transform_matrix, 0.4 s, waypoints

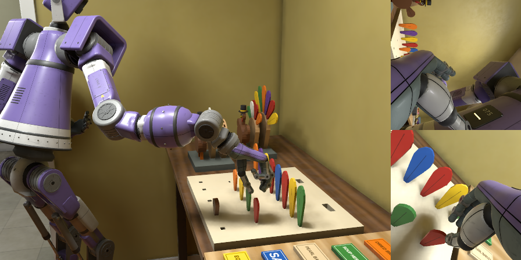R 61 -792 130, -6 -23 -97, 71 -69 12, 19, tips 15 30 125, 24 64 125, 6 64 125, -10 40 66. L 104 34 236, -57 -44 70, -57 82 5, 96, tips 15 12 123, 21 -106 124, 4 -106 125, -13 -107 122. Base. Camera -870 -1257 583, 78 56 -27, 58 -82 -3
right matrix: 0.698 0.713 -0.060 0.061 0.687 -0.691 -0.225 -0.792 -0.202 0.116 -0.973 0.130; gripper: 0.019; thumb: 0.015 0.030 0.125; index: 0.024 0.064 0.125; middle: 0.006 0.064 0.125; ring: -0.010 0.040 0.066
left matrix: 0.589 -0.574 -0.568 0.104 0.373 0.817 -0.439 0.034 0.717 0.047 0.696 0.236; gripper: 0.096; thumb: 0.015 0.012 0.123; index: 0.021 -0.106 0.124; middle: 0.004 -0.106 0.125; ring: -0.013 -0.107 0.122
base: 0.000 0.000 0.000

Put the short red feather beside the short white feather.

right matrix: 0.693 0.719 -0.060 0.060 0.691 -0.685 -0.229 -0.793 -0.206 0.117 -0.971 0.100; thumb: 0.015 0.032 0.125; index: 0.024 0.062 0.125; middle: 0.006 0.063 0.125
left matrix: 0.590 -0.574 -0.568 0.104 0.373 0.818 -0.438 0.034 0.716 0.046 0.696 0.236
